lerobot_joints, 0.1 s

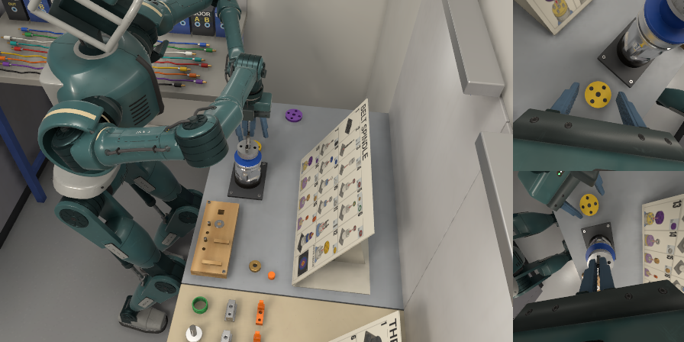R joints 111 12 -101 100 -71 81 -7, 387 16 181, 0 -1 -100, 100 1 0, 6. L joints 89 59 -111 129 -114 45 18, 385 127 47, 25 -43 -87, -86 -50 0, 68. Torso joints 372. Base. Camera 517 -911 1103, -8 65 -76, 99 13 1
{"right_j1.pos": 110.9, "right_j2.pos": 12.3, "right_j3.pos": -101.3, "right_j4.pos": 100.0, "right_j5.pos": -70.7, "right_j6.pos": 80.7, "right_j7.pos": -6.6, "right_grip.pos": 6, "left_j1.pos": 88.9, "left_j2.pos": 58.6, "left_j3.pos": -110.9, "left_j4.pos": 128.9, "left_j5.pos": -113.8, "left_j6.pos": 44.6, "left_j7.pos": 17.6, "left_grip.pos": 62, "t1.pos": 372.0, "forward.pos": 0.0, "left.pos": 0.0, "turn_left.pos": 0.0}

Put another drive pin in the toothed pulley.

{"right_j1.pos": 109.8, "right_j2.pos": 12.2, "right_j3.pos": -102.2, "right_j4.pos": 100.5, "right_j5.pos": -72.0, "right_j6.pos": 79.6, "right_j7.pos": -6.2, "right_grip.pos": 0, "left_j1.pos": 88.9, "left_j2.pos": 58.6, "left_j3.pos": -110.9, "left_j4.pos": 128.9, "left_j5.pos": -113.8, "left_j6.pos": 44.5, "left_j7.pos": 17.6, "left_grip.pos": 62, "t1.pos": 372.0, "forward.pos": -0.2, "left.pos": -0.1, "turn_left.pos": 0.0}
